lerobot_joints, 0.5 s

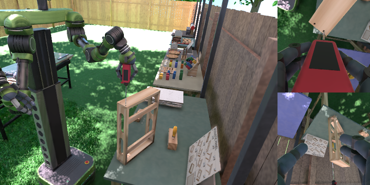R joints 53 26 130 38 -109 -153, 451 -475 1371, 39 42 -82, -77 63 -5, 55, tips 0 -37 145, 12 35 146, -12 36 147. L joints -28 74 54 -29 -98 -144, 737 -71 1460, -1 0 -100, 94 34 -1, 35, tips 0 25 144, 12 -26 146, -12 -26 146. Torso joints 831. Base. Camera 1229 -900 1867, -39 80 -46, 88 47 6
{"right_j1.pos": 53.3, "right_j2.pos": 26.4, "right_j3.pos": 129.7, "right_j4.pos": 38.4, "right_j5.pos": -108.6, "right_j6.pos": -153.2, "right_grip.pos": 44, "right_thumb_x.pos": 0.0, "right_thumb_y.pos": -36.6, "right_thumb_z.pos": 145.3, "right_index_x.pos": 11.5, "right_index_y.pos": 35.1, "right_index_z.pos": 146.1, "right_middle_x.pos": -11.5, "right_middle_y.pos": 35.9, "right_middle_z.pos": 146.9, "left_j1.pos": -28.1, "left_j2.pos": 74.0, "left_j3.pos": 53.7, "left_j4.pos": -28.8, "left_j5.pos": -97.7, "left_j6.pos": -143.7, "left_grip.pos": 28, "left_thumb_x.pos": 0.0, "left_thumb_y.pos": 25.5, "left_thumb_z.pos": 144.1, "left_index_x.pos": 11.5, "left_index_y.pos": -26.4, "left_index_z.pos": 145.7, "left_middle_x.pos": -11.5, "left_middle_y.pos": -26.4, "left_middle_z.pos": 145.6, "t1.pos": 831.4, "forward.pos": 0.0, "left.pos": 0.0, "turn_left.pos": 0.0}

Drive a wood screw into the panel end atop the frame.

{"right_j1.pos": 53.3, "right_j2.pos": 26.4, "right_j3.pos": 129.8, "right_j4.pos": 38.4, "right_j5.pos": -108.6, "right_j6.pos": -153.1, "right_grip.pos": 44, "right_thumb_x.pos": 0.0, "right_thumb_y.pos": -36.4, "right_thumb_z.pos": 144.6, "right_index_x.pos": 11.5, "right_index_y.pos": 35.5, "right_index_z.pos": 146.2, "right_middle_x.pos": -11.5, "right_middle_y.pos": 35.8, "right_middle_z.pos": 147.0, "left_j1.pos": -28.1, "left_j2.pos": 73.7, "left_j3.pos": 54.1, "left_j4.pos": -28.8, "left_j5.pos": -97.6, "left_j6.pos": -143.7, "left_grip.pos": 16, "left_thumb_x.pos": 0.0, "left_thumb_y.pos": -14.6, "left_thumb_z.pos": 123.0, "left_index_x.pos": 11.5, "left_index_y.pos": 7.6, "left_index_z.pos": 131.2, "left_middle_x.pos": -11.5, "left_middle_y.pos": 9.6, "left_middle_z.pos": 129.6, "t1.pos": 831.5, "forward.pos": 0.0, "left.pos": 0.1, "turn_left.pos": 0.0}
